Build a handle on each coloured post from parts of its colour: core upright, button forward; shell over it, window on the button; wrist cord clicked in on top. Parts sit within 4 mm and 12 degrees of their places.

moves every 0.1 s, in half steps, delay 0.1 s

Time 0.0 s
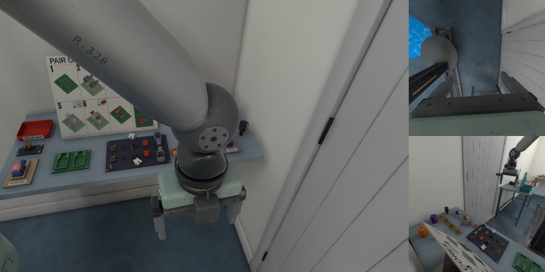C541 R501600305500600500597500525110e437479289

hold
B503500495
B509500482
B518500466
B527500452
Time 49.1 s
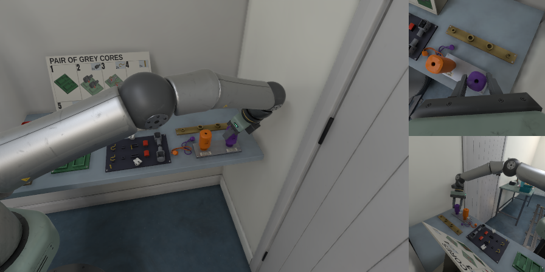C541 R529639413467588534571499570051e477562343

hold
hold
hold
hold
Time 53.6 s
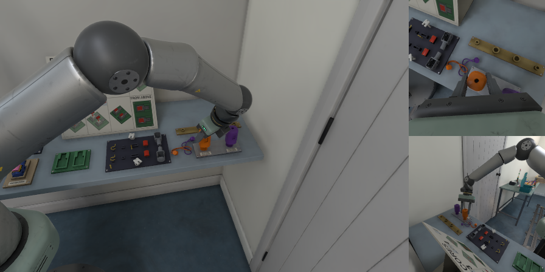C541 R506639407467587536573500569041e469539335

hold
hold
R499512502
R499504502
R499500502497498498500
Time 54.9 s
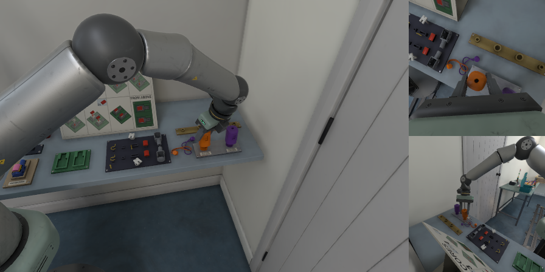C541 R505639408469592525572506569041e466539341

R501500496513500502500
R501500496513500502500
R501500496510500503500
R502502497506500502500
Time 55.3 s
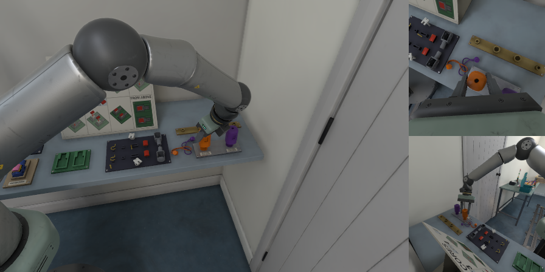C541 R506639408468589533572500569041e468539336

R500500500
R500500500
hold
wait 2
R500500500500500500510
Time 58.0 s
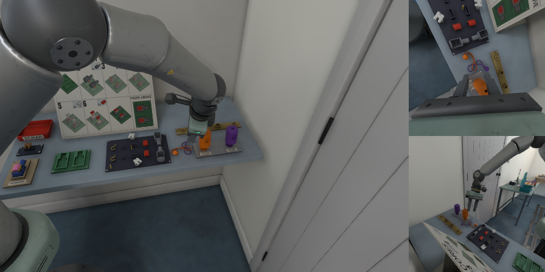C541 R495632400482592535500464593033e460524323

R471540492508446469495e516510472
R468538489505446469500e522516464
R468532489505448469497e518514466
R469524492503456472500e512512474
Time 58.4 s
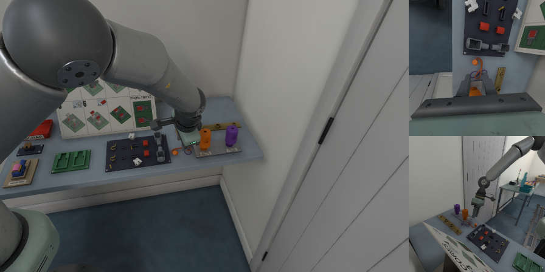C541 R488640398490593535454465581025e463526317

R473518493503464480500e509508481
R484510495501480488500e505504489
R497504498501494496500e502502497
hold
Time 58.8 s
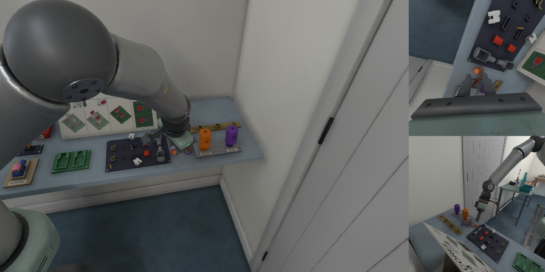C541 R483644397495594534433472568025e464528313

R500500500
hold
R499508502498496496500
R498516506498492493500e503504517
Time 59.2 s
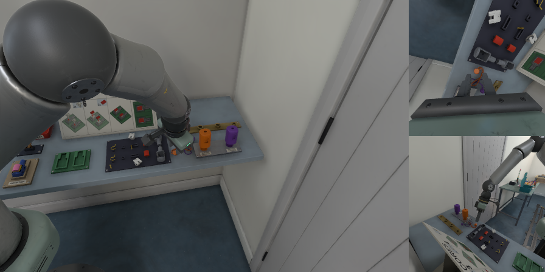C541 R483644397496594535432472568025e464528313

R499524509498494493500e508512516
R500526507e510514517
R499522509500500497500e508512516
R500518507e505508514
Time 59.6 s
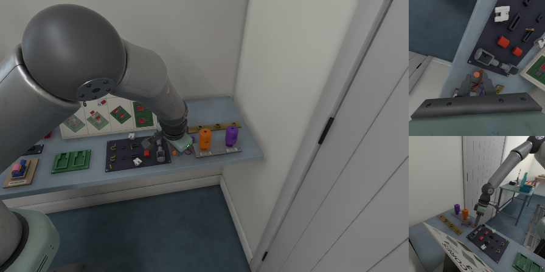C541 R483649399498594533429476566025e466530317

R499512504e503504510
Re500500503
hold
R500498500500500500475
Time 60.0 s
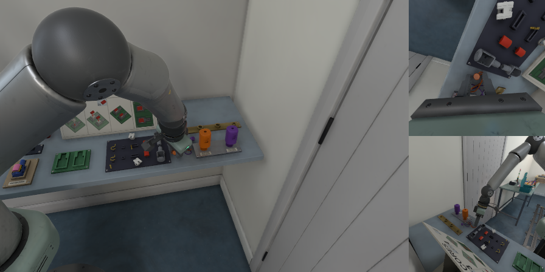C541 R483651399499594533429476566025e467531319

hold
hold
hold
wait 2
R500484500
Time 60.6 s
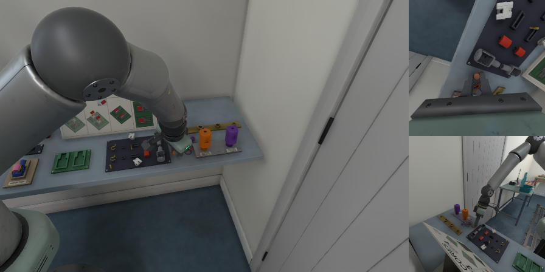C541 R483651399499594533429476566015e467531318

R500466500
R501448498
R503438500499502504500
R512436504495512514500
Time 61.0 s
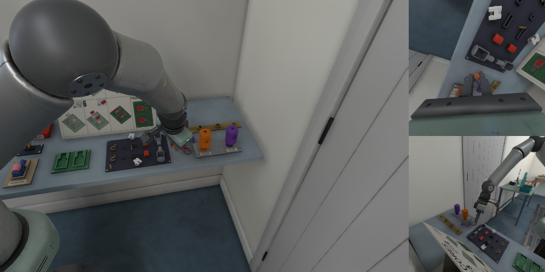C541 R483642399499594533429476566015e464528315

R523444512489524522500
R532458521487528525500
R539470531486530527500
R543476536484532528500
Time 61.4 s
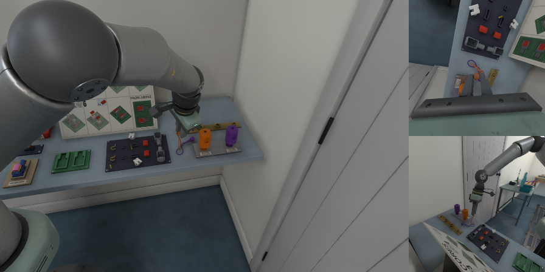C541 R489630403488596526446472579015e465528314

R543480539483532527500
R542480538482530524500
R543482536481530523500
R540484524479532522500
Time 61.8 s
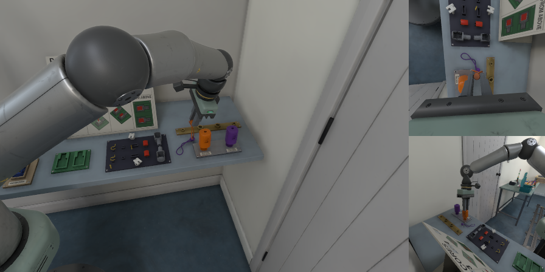C541 R498626411474595518473475593015e470538325

R536490509476532522500
R528496488476530522500
R523504472477528521500
R516506465481524516500
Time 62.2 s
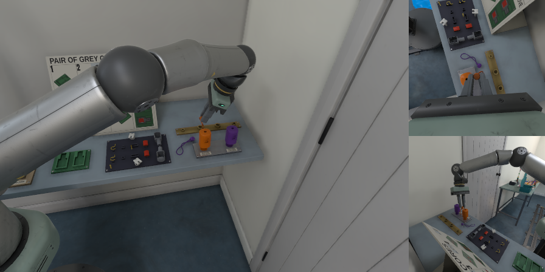C541 R505624411460591509500490599015e474548337

R509508467485518511500
R504504481491510506500
R502500494496502502500
R500500500
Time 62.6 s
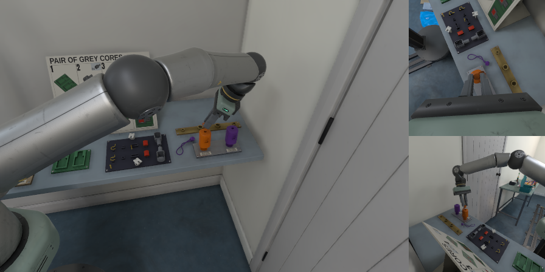C541 R507625406455589505512500599015e475552337

hold
R500502500
R500510500
R500518500
R500520500
